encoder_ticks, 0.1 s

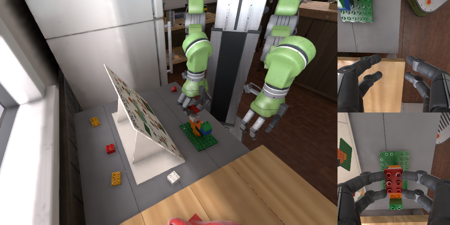R joints -17 3 55 57 117 152 -5, 527 -61 112, 1 1 -100, -75 66 0, 26, tips 18 -21 130, 18 21 129, -18 21 130, -18 -21 129. L joints -3 9 57 48 118 150 81, 572 173 130, 0 0 -100, -77 64 0, 46, tips 18 31 147, 18 -31 146, -18 -31 146, -18 30 146. Torso joints 649. Base. Camera 1031 69 559, -67 -33 -66, -39 92 -5
1855,2081,2675,2696,3379,3773,1989,26,18,-21,130,18,21,129,-18,21,130,-18,-21,129,2016,2154,2693,2591,3395,3754,2975,46,18,31,147,18,-31,146,-18,-31,146,-18,30,146,649,0,0,2048

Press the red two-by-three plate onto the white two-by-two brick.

1854,2077,2672,2705,3382,3767,1994,11,18,-7,122,18,0,117,-18,-1,117,-18,1,116,2016,2154,2693,2590,3395,3754,2975,46,18,31,147,18,-31,146,-18,-30,147,-18,30,147,649,0,0,2048
